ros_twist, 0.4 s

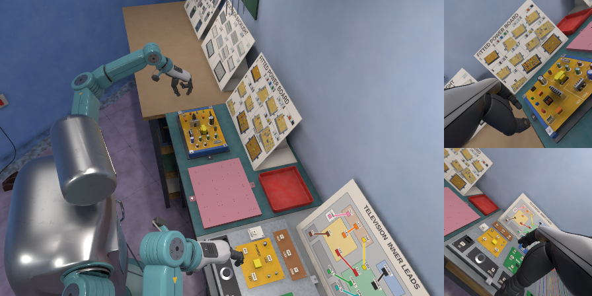R 404 -252 1120, 0 0 -100, 100 0 0, 96, tips 15 -12 123, 21 106 124, 4 106 125. L 486 548 991, 0 0 -100, -100 8 0, 13, tips 15 -27 125, 15 -66 125, 6 -44 75. Base. Camera 318 -536 1916, 20 61 -76, 96 -28 3

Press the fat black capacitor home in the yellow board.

finished: true
